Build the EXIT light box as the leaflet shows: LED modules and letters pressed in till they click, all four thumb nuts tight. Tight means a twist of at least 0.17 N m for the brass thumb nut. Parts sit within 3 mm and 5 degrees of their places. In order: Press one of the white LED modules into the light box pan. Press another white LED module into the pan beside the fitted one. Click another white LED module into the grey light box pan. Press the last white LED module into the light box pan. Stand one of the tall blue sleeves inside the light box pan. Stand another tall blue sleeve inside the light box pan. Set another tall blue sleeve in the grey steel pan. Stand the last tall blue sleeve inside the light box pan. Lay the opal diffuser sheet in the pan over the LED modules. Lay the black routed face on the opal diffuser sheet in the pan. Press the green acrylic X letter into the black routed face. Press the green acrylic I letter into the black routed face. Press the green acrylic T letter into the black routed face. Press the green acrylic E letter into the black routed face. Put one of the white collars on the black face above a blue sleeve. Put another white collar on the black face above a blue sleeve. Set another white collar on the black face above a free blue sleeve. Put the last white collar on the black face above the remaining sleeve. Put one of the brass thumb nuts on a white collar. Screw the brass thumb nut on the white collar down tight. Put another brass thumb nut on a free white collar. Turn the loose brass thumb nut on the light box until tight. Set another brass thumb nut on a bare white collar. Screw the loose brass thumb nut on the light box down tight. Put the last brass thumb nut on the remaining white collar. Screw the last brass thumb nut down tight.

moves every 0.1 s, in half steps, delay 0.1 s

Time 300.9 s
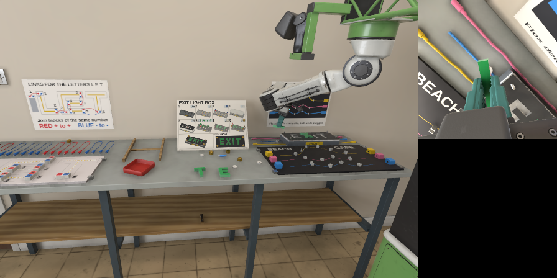C522 R617611591484598508550501586013e578556519

R611498497500554500500e539498538
R613498498501552498500e543496539
R613500498501552498500e547494541
R611500497500554500500e551494542
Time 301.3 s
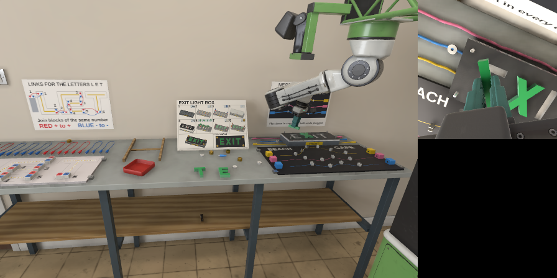C522 R641611591489598513580501560013e586555528

R610500495500554500500e555494540
R600506496500548500500e554496534
R586514498501540498500e547500527
R560524496501528498500
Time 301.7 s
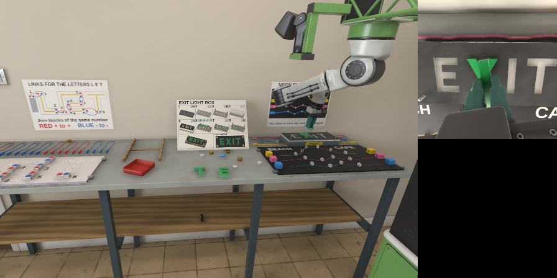C522 R664612590494598517597501525013e598554536

R534530497500516500500
R514528501
R506520499
R500510500
